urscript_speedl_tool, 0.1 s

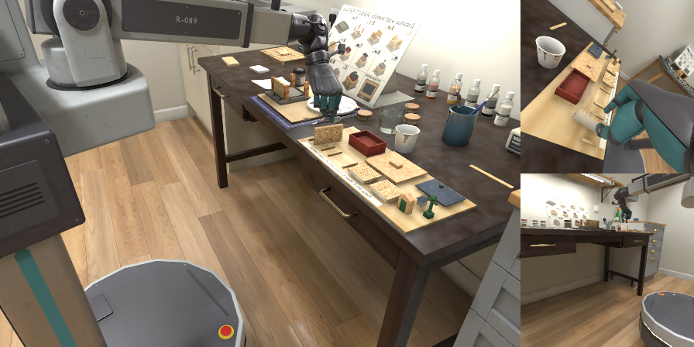R 178 418 934, 0 100 0, 28 0 -96, 8, tips 15 28 122, 15 67 123, 6 36 87, -8 31 79, -18 32 71. Base. Camera 1267, -1 54 84, 100 2 0

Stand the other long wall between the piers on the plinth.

speedl(in_tool([0.002, 0.003, 0.034, 0.00, 0.00, 0.00]), a=5)
rq_move(232)
set_thumb([0.000, 0.000, 0.000])
set_index([0.000, 0.000, 0.000])
set_middle([0.000, 0.000, 0.000])
set_ring([0.000, 0.000, 0.000])
set_little([0.000, 0.000, 0.000])
set_base([0.000, 0.000, 0.00])
